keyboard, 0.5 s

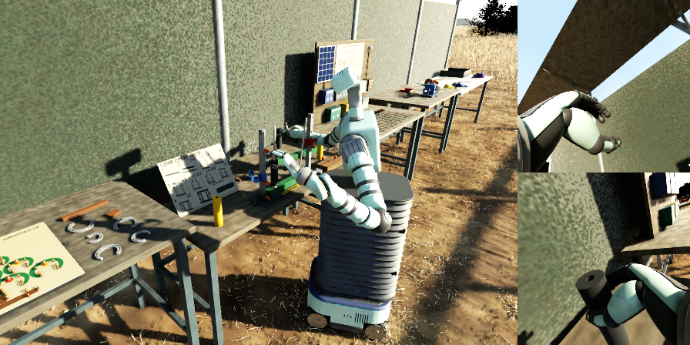R 142 719 2304, -82 42 39, 43 0 90, 35, tips 13 15 104, 20 62 105, 6 63 105. L 40 428 1050, -77 22 60, 38 91 15, 33, tips 13 -17 104, 20 -62 105, 6 -62 105. Base. Camera 883, -1 41 91, 100 2 0

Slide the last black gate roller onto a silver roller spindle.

R> d1 r25 s5 j1 x15
